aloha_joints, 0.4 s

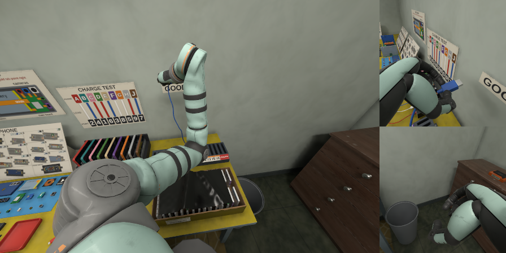R joints -7 63 7 129 88 -64 60, 385 -283 1014, 2 57 -82, 100 -3 0, 14, tips 14 21 91, 14 58 92, 6 37 62. L joints 61 13 28 117 -16 -145 124, 416 487 1279, 56 50 -66, 66 -75 0, 5, tips 16 -26 91, 16 -50 92, 5 -38 52. Torso joints 319. Base. Head 43 35. Camera 96 62 1461, 55 56 -62, 69 -73 -4
[1.068, 0.231, 0.493, 2.034, -0.286, -2.535, 2.169, 0.07, 0.016, -0.026, 0.091, 0.016, -0.050, 0.092, 0.005, -0.038, 0.052, -0.128, 1.093, 0.119, 2.256, 1.536, -1.108, 1.049, 0.17, 0.014, 0.021, 0.091, 0.014, 0.058, 0.092, 0.006, 0.037, 0.062, 0.319, 0.000, 0.000, 0.000, 0.757, 0.618]

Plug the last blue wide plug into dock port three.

[1.066, 0.228, 0.489, 1.999, -0.290, -2.520, 2.189, 0.00, 0.016, -0.035, 0.087, 0.017, -0.041, 0.087, 0.005, -0.038, 0.052, -0.094, 1.091, 0.090, 2.227, 1.537, -1.113, 1.047, 0.17, 0.014, 0.021, 0.091, 0.014, 0.058, 0.092, 0.006, 0.037, 0.062, 0.319, -0.071, -0.024, 0.165, 0.757, 0.618]
